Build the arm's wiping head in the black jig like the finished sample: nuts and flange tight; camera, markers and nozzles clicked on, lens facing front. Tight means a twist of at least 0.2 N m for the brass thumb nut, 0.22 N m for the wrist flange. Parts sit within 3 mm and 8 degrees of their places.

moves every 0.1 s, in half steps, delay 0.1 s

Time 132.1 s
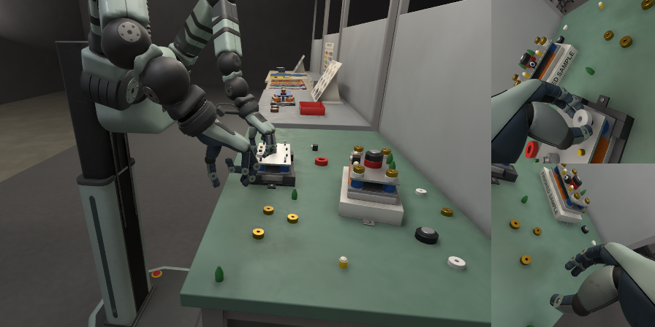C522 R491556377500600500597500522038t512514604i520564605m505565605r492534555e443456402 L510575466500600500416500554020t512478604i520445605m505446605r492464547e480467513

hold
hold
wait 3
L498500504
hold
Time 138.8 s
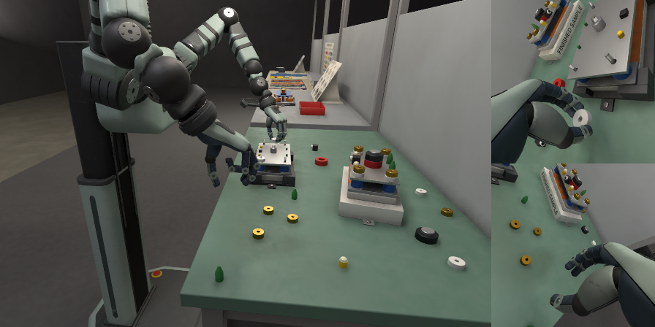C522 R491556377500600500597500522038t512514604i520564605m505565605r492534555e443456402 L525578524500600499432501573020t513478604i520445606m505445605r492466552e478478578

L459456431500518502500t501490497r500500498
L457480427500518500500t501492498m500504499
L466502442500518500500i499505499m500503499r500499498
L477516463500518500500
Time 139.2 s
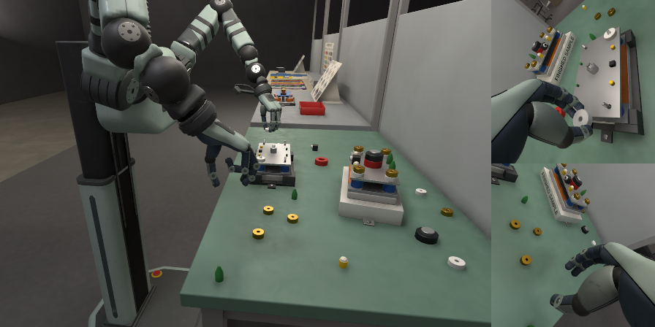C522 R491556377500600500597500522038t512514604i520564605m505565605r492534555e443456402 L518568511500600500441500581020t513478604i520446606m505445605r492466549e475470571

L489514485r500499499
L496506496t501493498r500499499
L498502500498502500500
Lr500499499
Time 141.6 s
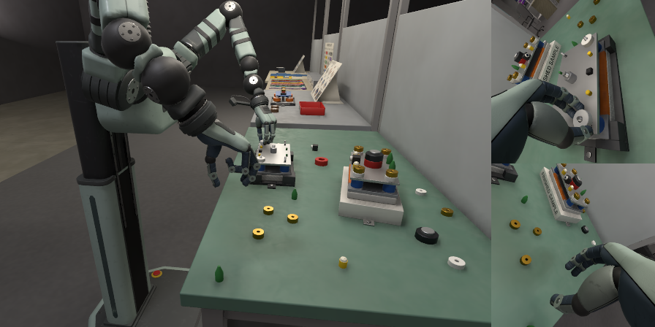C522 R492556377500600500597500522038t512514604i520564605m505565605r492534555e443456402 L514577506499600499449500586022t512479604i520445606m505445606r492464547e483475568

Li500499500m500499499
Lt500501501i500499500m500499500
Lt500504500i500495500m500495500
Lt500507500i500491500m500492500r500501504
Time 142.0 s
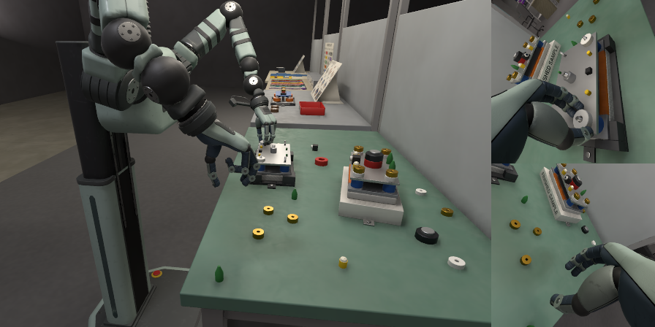C522 R491556377500600500597500522038t512514604i520564605m505565605r492534555e443456402 L514578506499600499449500586024t512481604i520444606m505444605r492464547e483476568

Lt500505500i500493500r500502505
Lt500502500r500502506
L498500502i499499499r500501505
L498484502
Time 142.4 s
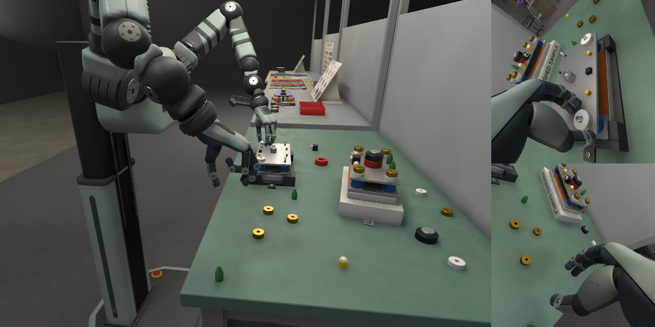C522 R491556377500600500597500522038t512514604i520564605m505565605r492534555e443456402 L514578506499600499449500586037t512486605i521436606m505436605r492466552e483476568

L496466500
L496454500
L498454500
L498470500
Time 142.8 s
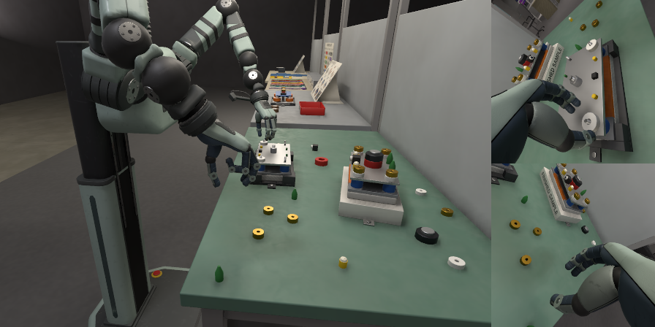C522 R492556377500600500597500522038t512514604i520564605m505565605r492534555e443456402 L514572506499600499449500586037t512485605i520436605m505436605r492466555e479472569

hold
hold
hold
hold
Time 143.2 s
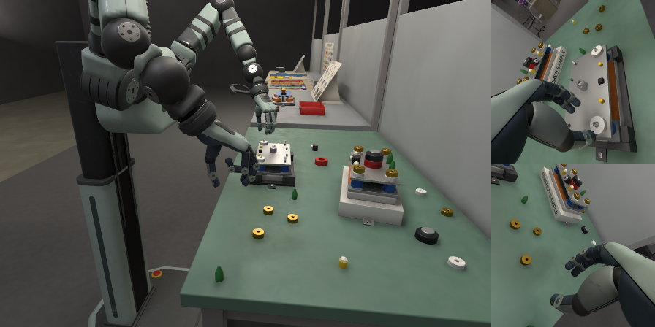C522 R491556377500600500597500522038t512514604i520564605m505565605r492534555e443456402 L514568506499600499449500586037t512485605i520436605m505436605r492466555e476469569

B502498507
B505495520
B509492536
B513489549
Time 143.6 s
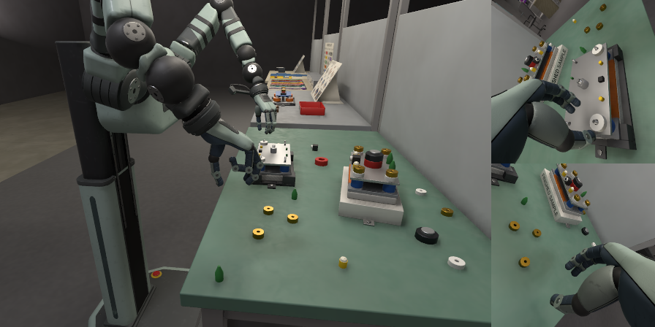C522 R494556378501600500597499525038t512514604i520564605m505565605r492534555e445456402 L514567507500600499447500585037t512485605i520436605m505436605r492466555e475469569

B517486560
B519483569
B520482574
B521483576
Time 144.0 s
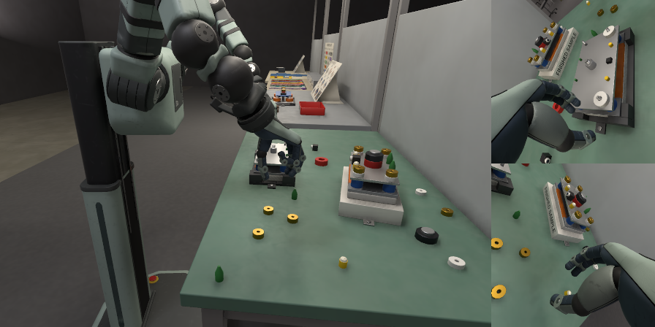C522 R517556388500600500592500540038t512514604i520564605m505565605r492534555e465456403 L515568518499600499434500575037t512485605i520436605m505436605r492466555e466469573

B520484573
B518485567
B516486558
B513489546
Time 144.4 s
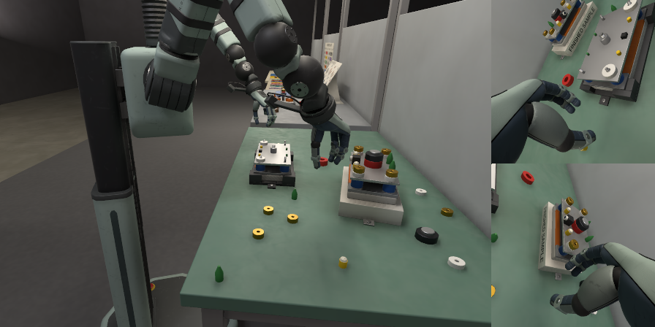C522 R543556404500600500581500558038t512514604i520564605m505565605r492534555e488456409 L514568531500600499419500559037t512485605i520436605m505436605r492466555e454469575

B508492532
B504496516
hold
hold
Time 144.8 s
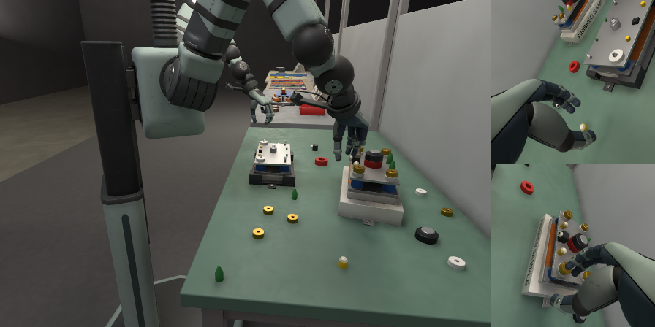C522 R554556414500600500575500566038t512514604i520564605m505565605r492534555e499456413 L512568537500600499414500551037t512485605i520436605m505436605r492466555e448469575

hold
hold
hold
hold
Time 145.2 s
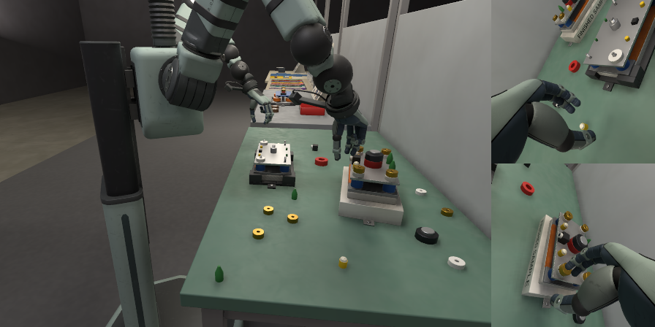C522 R554556414501600500575500566038t512514604i520564605m505565605r492534555e499456413 L512568538500600499414500551037t512485605i520436605m505436605r492466555e448469575

hold
hold
R515478509500510500500i500501500e503494536 L484494527500492500500
R537460517500520500500e509494574 L468486556500482500500
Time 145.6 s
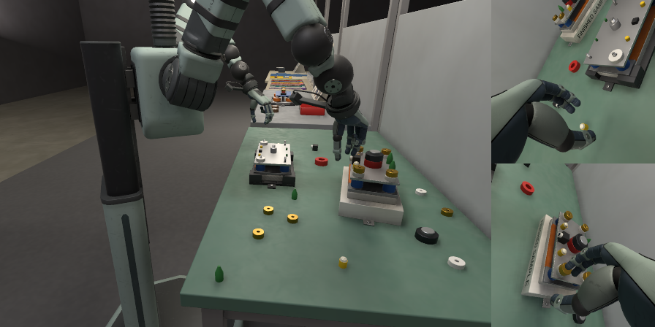C522 R554556414500600500575500566038t512514604i520564605m505565605r492534555e499456413 L512568538500600499414500550037t512485605i520436605m505436605r492466555e448469575

R560464532500522500500e524504583 L455482579500478500500
R575482543500522500500 L452480588500478500500
R575498539500520500500 L457484573500482500500e425490495
R564506528500516498500 L464488557500486502500e486448441
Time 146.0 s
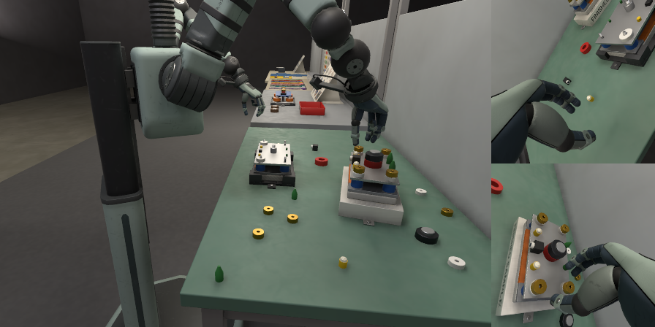C522 R568549421500600500585500553039t512514604i520565605m505565605r492534555e503457426 L503563554500600499407501537037t512485605i520436605m505436605r492466555e432469579

R556508520500514498500 L469488550502486502500e533424403
R566512523500516498500 L468482560502484500500e543434405
R578516533500520500500 L457478575502482500500e529460432
R587518544500522500500e542534521 L450478590500480500500e515476457
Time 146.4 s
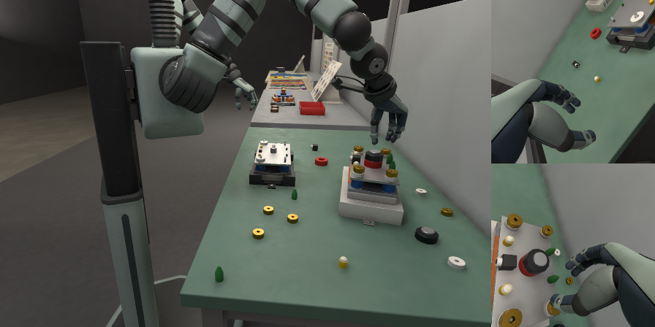C522 R582551426500600500590500543039t512514604i520565605m505565605r492534555e509461432 L497560566500600500404500526037t512485605i520436605m505436605r492466555e433458564

R590518548500524498500 L449480596500478500500e504488478
R587524544500524498500 L448486592500476500500e509496489
R585532540500524498500 L450488586500478500500e522500496
R583546536500524498500 L459496567500478500500e534504500
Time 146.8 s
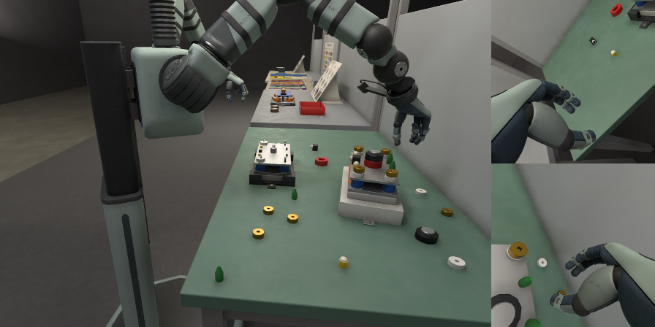C522 R601555435500600500596500527039t512514604i520565605m505565605r492534555e518469437 L487555586500600500401500510037t512485605i520436605m505436605r492466555e435455558

R576560533500524498500 L473506546500478500500e536506503
R564574528500522500500 L486512525502484502500e526506502
R550584523500522500500 L493508511502492500500e514502501
R533590514500524498500 Le504500500
